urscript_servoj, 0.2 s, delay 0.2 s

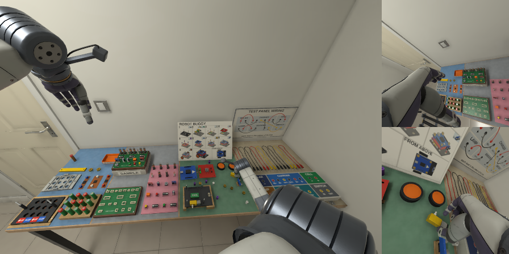R joints -13 23 30 90 1 -62 41, 353 -616 44, -3 -1 -100, 44 -90 0, 17, tips 15 24 124, 16 69 126, 6 44 74, -10 40 66, -21 39 59. L joints 107 12 -74 78 68 -96 61, 613 -7 589, 0 0 -100, -100 0 0, 96, tips 15 12 123, 21 -106 124, 4 -106 125, -13 -107 122, -28 -104 102. Torso joints 859. Base. Camera 120 -53 788, 65 -50 -57, -61 -80 0
servoj([-0.2186, 0.4081, 0.5313, 1.5693, 0.0244, -1.0887, 0.7227]) # right
rq_move(210) # right
set_thumb([0.015, 0.024, 0.124]) # right
set_index([0.016, 0.069, 0.126]) # right
set_middle([0.006, 0.044, 0.074]) # right
set_ring([-0.010, 0.040, 0.066]) # right
set_little([-0.021, 0.039, 0.059]) # right
servoj([1.8592, 0.2140, -1.2904, 1.3564, 1.1855, -1.6822, 1.0723]) # left
rq_move(0) # left
set_thumb([0.015, 0.012, 0.123]) # left
set_index([0.021, -0.106, 0.124]) # left
set_middle([0.004, -0.106, 0.125]) # left
set_ring([-0.013, -0.107, 0.122]) # left
set_little([-0.028, -0.104, 0.102]) # left
set_torso([0.859])
set_base([0.000, 0.000, 0.0000])

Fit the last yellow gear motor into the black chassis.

servoj([-0.2151, 0.3910, 0.5333, 1.5084, 0.0333, -1.0074, 0.7271]) # right
rq_move(242) # right
set_thumb([0.015, 0.033, 0.124]) # right
set_index([0.016, 0.058, 0.126]) # right
set_ring([-0.010, 0.040, 0.065]) # right
servoj([1.8594, 0.2144, -1.2903, 1.3579, 1.1855, -1.6829, 1.0733]) # left
set_base([0.000, 0.000, -0.0002])
